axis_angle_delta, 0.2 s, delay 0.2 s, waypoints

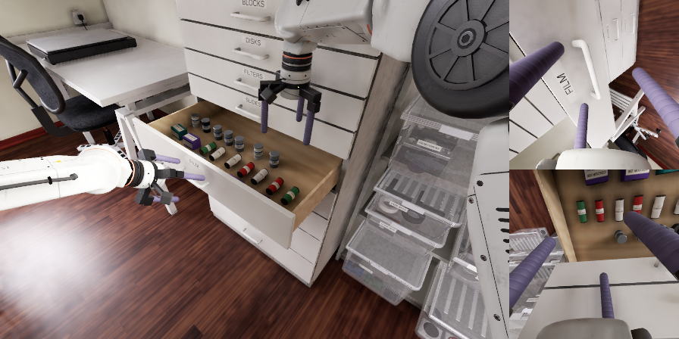R 703 -105 902, 0 0 -100, 0 100 0, 116. L 687 193 744, 57 -51 -65, -48 44 -76, 116. Camera 140 0 1240, 76 -2 -65, -2 -100 0

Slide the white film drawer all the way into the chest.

right position: -0.1 0.2 0.0; rotation: 0.80 -0.59 0.09 0.1
left position: 2.8 -2.4 0.0; rotation: 0.86 0.38 -0.34 1.0
